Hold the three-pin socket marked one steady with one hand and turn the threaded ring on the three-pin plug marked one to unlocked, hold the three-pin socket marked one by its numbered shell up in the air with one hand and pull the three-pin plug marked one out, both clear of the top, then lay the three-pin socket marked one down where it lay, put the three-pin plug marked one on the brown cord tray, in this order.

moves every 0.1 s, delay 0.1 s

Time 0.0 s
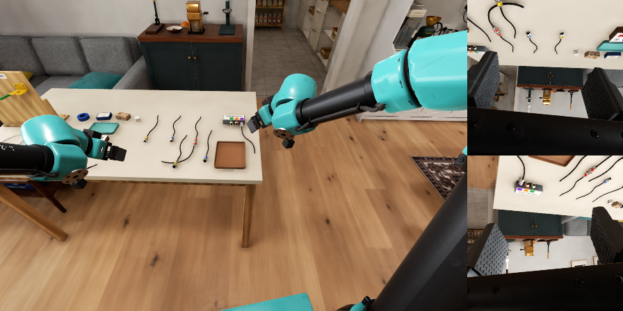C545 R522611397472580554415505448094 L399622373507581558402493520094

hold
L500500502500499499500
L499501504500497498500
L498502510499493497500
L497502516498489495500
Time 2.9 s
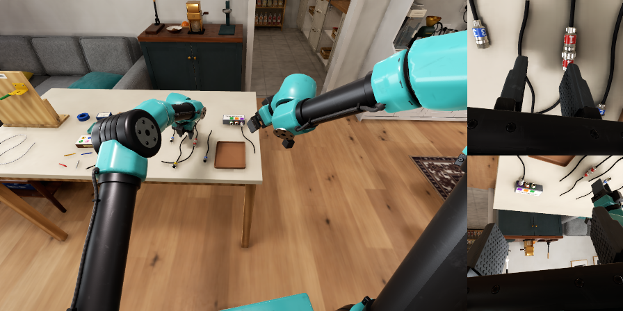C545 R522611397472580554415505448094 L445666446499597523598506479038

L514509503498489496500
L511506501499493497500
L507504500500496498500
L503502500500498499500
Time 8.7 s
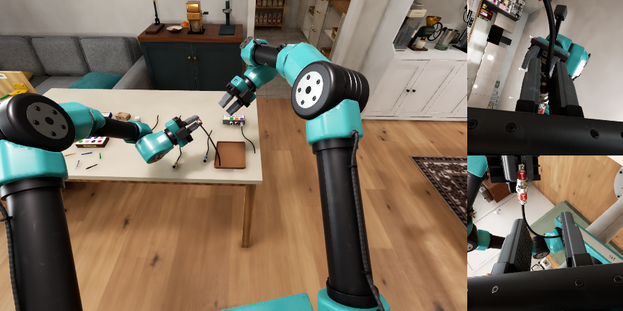C545 R488611416429557459559580510035 L465620416576477561456413521014

R490491500488503504500 L491494498498490496500
R491493499489502503500 L494497498499493497500
R490495497492502502500 L497498499
R488497495494501502500
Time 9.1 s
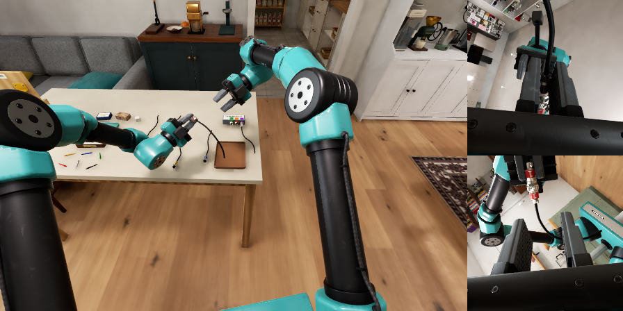C545 R484607416425545453555583492035 L461618415563475573448416516014

R486500492495500501500
R485503490496500501500
R486504490
R489505491
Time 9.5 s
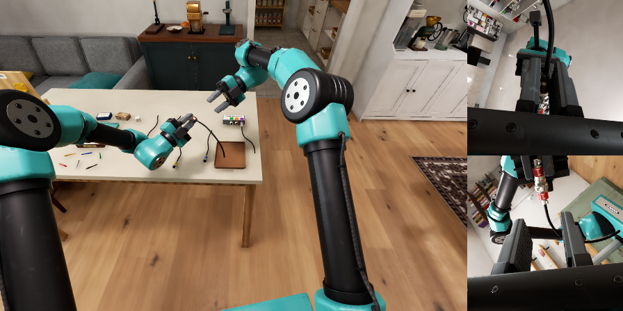C545 R478607413423540450553583485035 L461617415563474573447416516014

R492503494
R495502496
hold
hold
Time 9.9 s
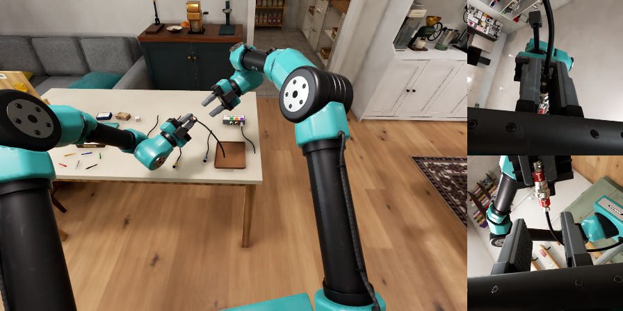C545 R474608410423540450553583484035 L461617415563474573447416516014

hold
R496502498500501500494
R491505495501503499500
R485508491502504499500
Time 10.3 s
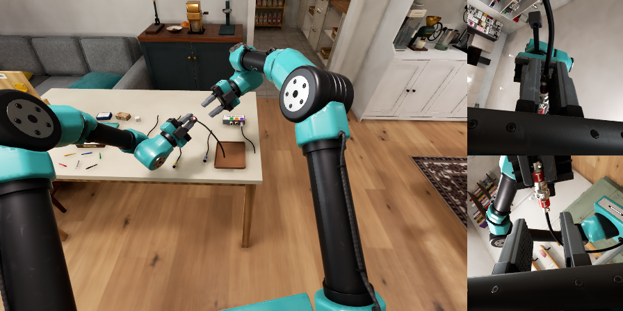C545 R473609410423540450553583484029 L461617415563474573447416516014

R481510488503506499500
R479511487503506500500
R481508489503506502500
R487506494499508506500
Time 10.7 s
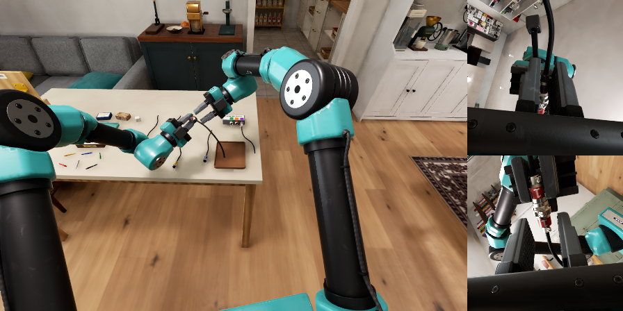C545 R465613405420542458553583483029 L461617415563474573447416516014

R492502496494510513500
R497500499489512521500
R499497501486514528500
R500496502484516533500
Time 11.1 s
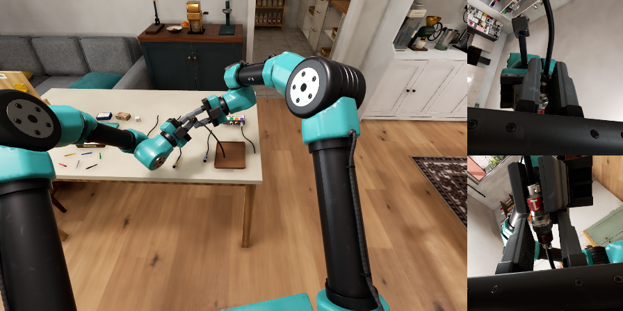C545 R461614403408523468533589470029 L461617415563474573447416516014

R501495503483518535500
R502496504482519536500
R503496504482518536500
R503497504484516533500
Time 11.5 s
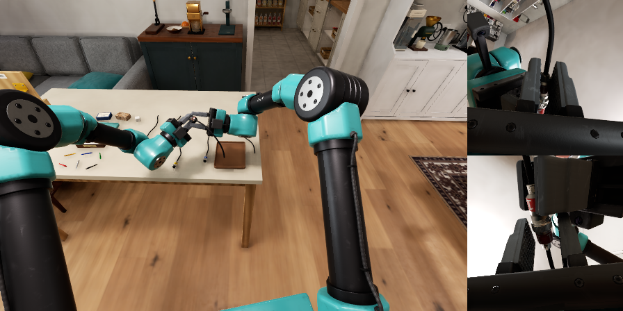C545 R460612403405469495477581446029 L461617415563474573447416516014

R503498503487515528500
R503499502491511520500
R502499501494506513500
R501499501497503507500
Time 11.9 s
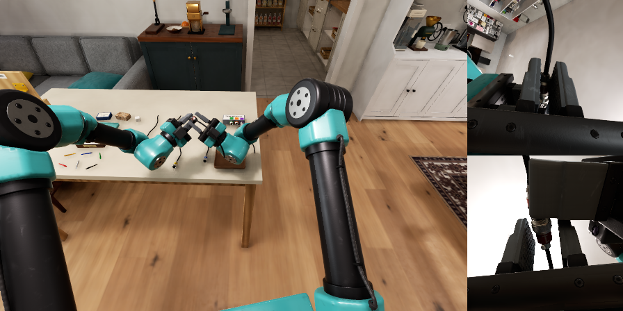C545 R461611405426437523437552442029 L461617415563474573447416516014

hold
R500500500500500501500
hold
R500500500500500500488
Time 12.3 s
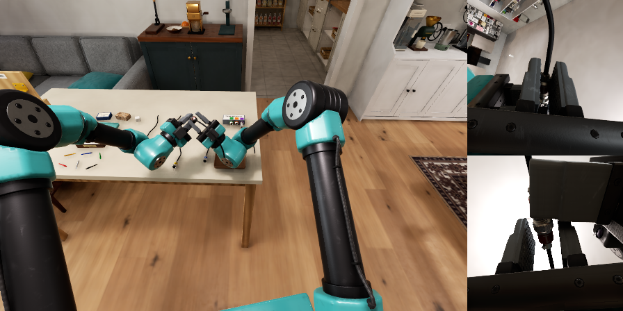C545 R462611405431433526433547443029 L461617415563474573447416516014

hold
hold
hold
R500500500501499499497
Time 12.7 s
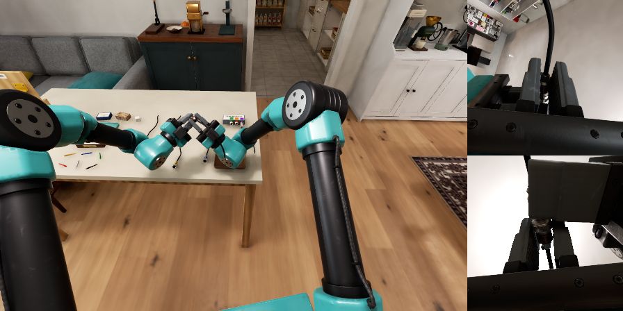C545 R462611405431433526433547443018 L461617415563474573447416516014

R500500499503497495500
R499501499505494489500
R498502498510489479500
R498503497516484470500
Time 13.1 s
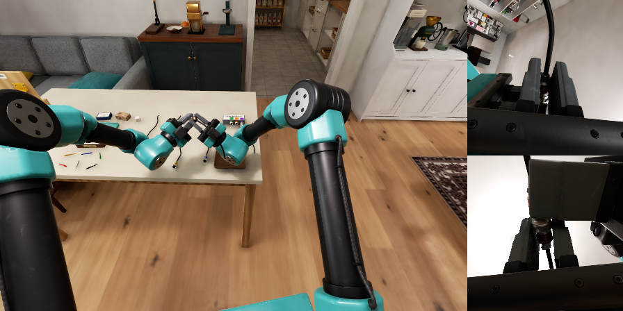C545 R461611405424438520440554442018 L461617415563474574447417516014

R498504497518482465500 L500500500500500500500
R498504497518482463500
R499504497519481462500
R500504497519481462500
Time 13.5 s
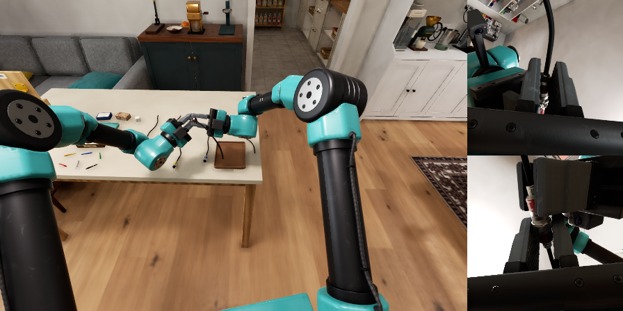C545 R461613403403482486491587451018 L461617415562474574447417516014

R501504498519481463500
R502504498519481463500
R502504499519481462500
R503504499519481462500
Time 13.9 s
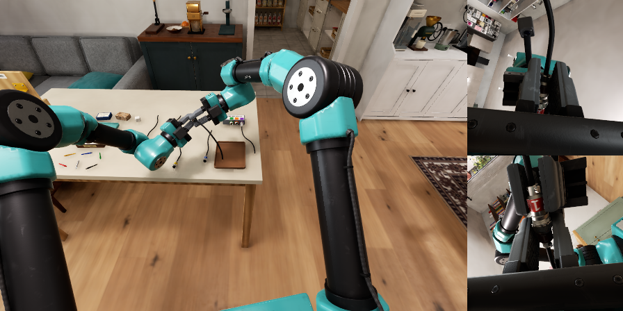C545 R461615403418543462552584483018 L461617415562474574447417515014

R503504499519480462500 L500500500
R504504500519479461500
R504504500520479459500
R505504500519480460500
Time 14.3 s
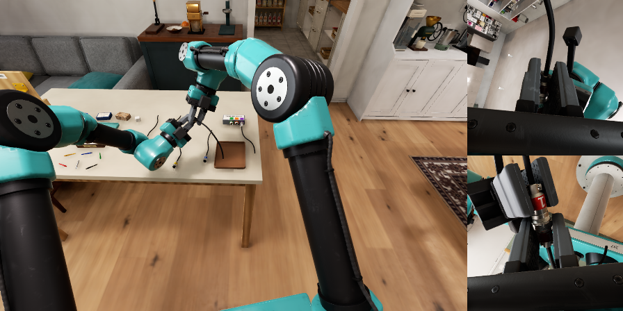C545 R463616403470589465589540523018 L461617415562474574447417516014

R504504500517481464500
R504503500513485472500
R502503500508491482500
R502503499504495490500
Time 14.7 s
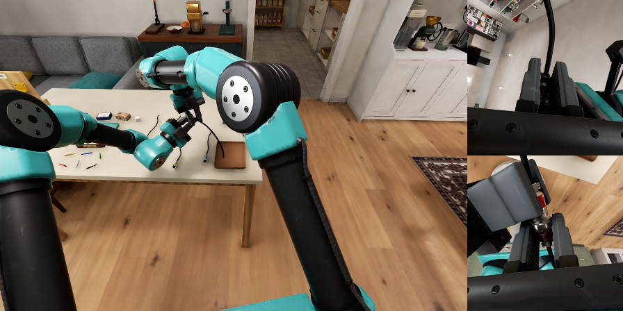C545 R465616404526596490585483551018 L461617415563474573447417516014

R501503499501498497511
R500503498496503505500
R499502498492507513500
R498501497486513525500
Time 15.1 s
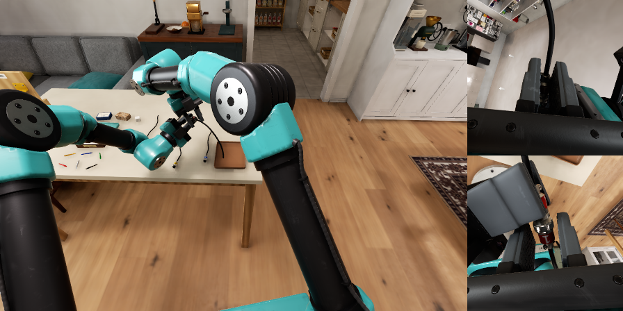C545 R465616404531595493582477552029 L461617415563474574447417516014

R496500497481519537500
R495499498479521542500
R495497499479521543500
R496496499479521541500
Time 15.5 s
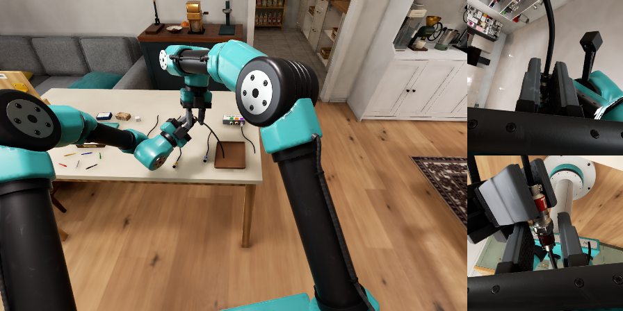C545 R463617403479592468591531528029 L461617415563474574447417516014

R497496500479520540500
R497496500480519540500
R498496501481519539500
R499495502481520538500
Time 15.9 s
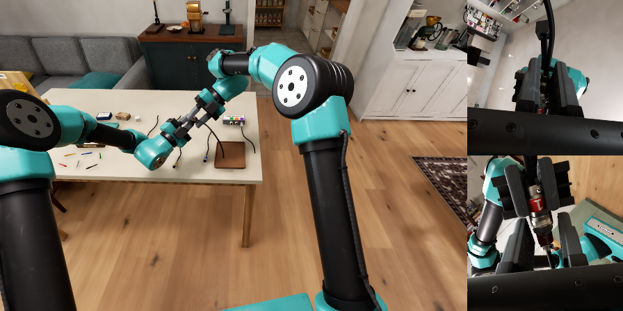C545 R461615403423550461558580488029 L461617415563474574447417516014

R500496502481519538500
R500496502481519538500
R501496502481519538500
R502496502481519539500
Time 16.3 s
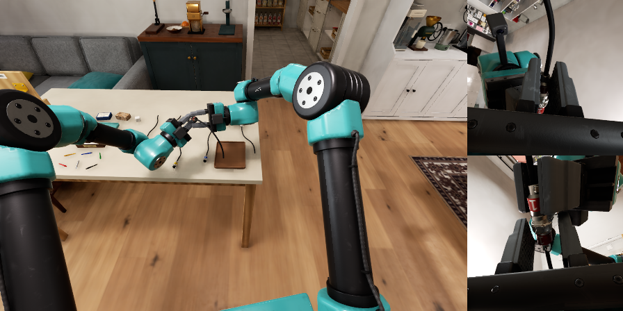C545 R460613403402491482500589454029 L461617415563474574447417516014

R502497503480519539500
R503498504483517534500
R503499502488513524500
R502500501493508514487
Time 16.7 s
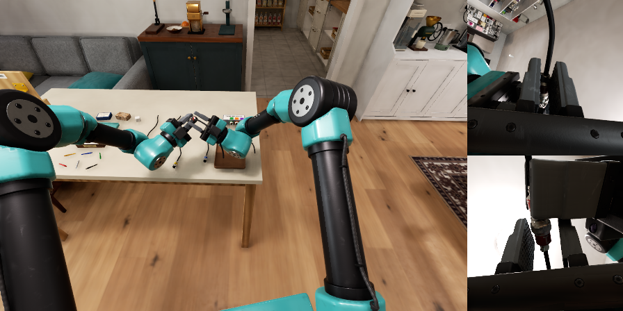C545 R461611405421441517444558441029 L461617415563474574447417516014

hold
R500501500499501502500
R500500499500500501500
hold
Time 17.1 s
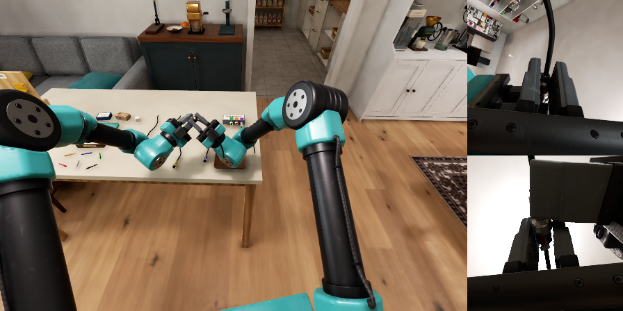C545 R462611405431433526433547443019 L461617415563474574447417516014

R500500500500500500497
hold
hold
R500501499503497495500
R499502499506494489500
